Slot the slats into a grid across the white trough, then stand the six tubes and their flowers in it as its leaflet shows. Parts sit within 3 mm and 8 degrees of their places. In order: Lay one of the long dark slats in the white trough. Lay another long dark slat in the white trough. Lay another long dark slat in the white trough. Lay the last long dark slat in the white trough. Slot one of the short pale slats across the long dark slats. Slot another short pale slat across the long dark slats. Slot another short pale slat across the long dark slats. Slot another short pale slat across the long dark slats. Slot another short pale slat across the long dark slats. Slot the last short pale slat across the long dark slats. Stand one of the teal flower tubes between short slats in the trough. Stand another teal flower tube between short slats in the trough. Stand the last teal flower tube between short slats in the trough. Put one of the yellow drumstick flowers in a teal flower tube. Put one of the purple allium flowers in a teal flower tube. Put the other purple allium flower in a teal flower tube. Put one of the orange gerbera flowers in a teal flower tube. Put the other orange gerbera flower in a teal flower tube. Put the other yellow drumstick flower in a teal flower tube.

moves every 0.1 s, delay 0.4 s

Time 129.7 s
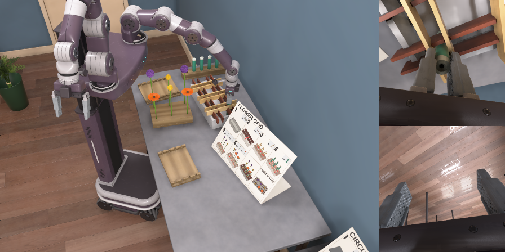C546 R389716473495594466599500486094e400636556 L552827615500600500521500598021e500724625

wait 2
L499499501
L499493501
L499481501
L496470507500497500500
L490464518500493500500
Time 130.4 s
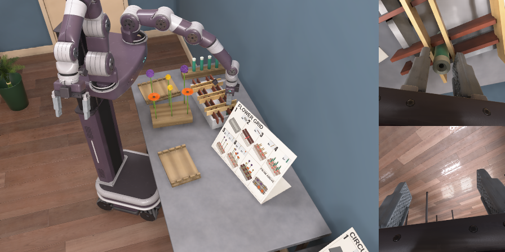C546 R389716473495594466599500487094e400636556 L552827615500600500521500598034e500724625

L483467531500490500511
L478477541500489501500
L476487547500488501500
L475494549501487501500
L474498549501486501500
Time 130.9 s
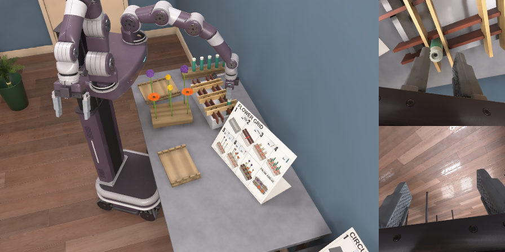C546 R389716473495594466599500486094e400636556 L549814620501600499514500599034e500705630

L474500549501486501500
L474501549500486501500
L474502548500485501500
L474503549501485500500
L474504549501485500500
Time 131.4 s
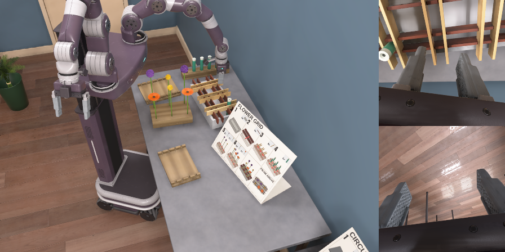C546 R389716473495594466599500486094e400636556 L536809646501600499490501599045e496694646

L474504548501485501500
L475504548501486501500
L475505548501486500500
L475505548501487500500
L475505548501488500500
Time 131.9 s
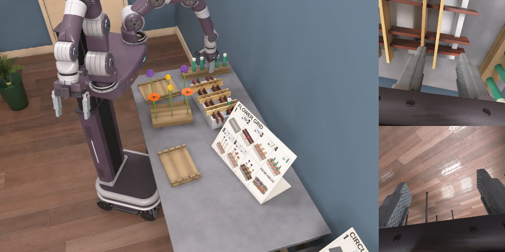C546 R389716473495594466599500487094e400636556 L523811673501600499463501593045e491692665

L475505548501488500500
L478504542501490501500
L483503532501493501500
L489502520501496500500
L495501509
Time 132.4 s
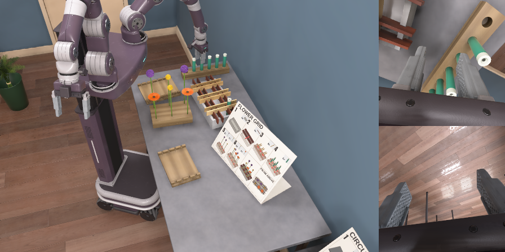C546 R389716474495594466599500487094e400636556 L511814697501600499443501582045e484694680

hold
hold
L500499499
hold
hold
